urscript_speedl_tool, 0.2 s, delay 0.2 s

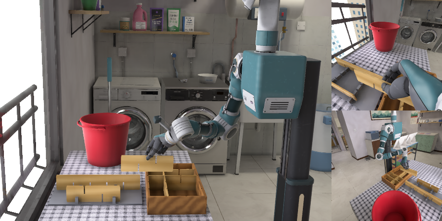R -57 585 1666, -54 84 -5, -16 -5 99, 0, tips 16 42 123, 22 56 124, 4 55 122, -10 38 59, -21 37 55. Base. Camera 1502, 1 23 97, 100 -2 0

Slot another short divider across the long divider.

speedl(in_tool([-0.182, -0.009, -0.111, 0.00, 0.00, 0.00]), a=5)
rq_move(255)
set_thumb([0.000, 0.000, 0.000])
set_index([0.000, 0.000, 0.000])
set_middle([0.000, 0.000, 0.000])
set_ring([0.000, 0.000, 0.000])
set_little([0.000, 0.000, 0.000])
set_base([0.000, 0.000, 0.00])
